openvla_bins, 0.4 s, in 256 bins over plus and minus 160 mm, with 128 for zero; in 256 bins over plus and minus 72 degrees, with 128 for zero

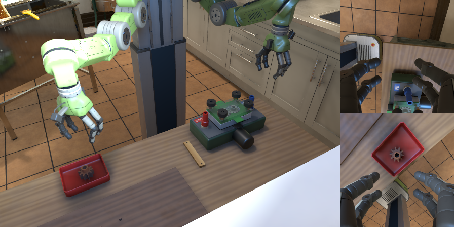R -266 61 810, 2 79 62, -97 -13 21, 60, tips 19 -38 146, 18 38 147, -18 38 147, -18 -38 147. L 394 -170 1037, 4 79 61, 52 51 -69, 59, tips 19 38 147, 18 -37 146, -18 -38 147, -18 38 146. Base. Camera 1548, -3 -79 -61

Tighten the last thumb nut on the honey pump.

done
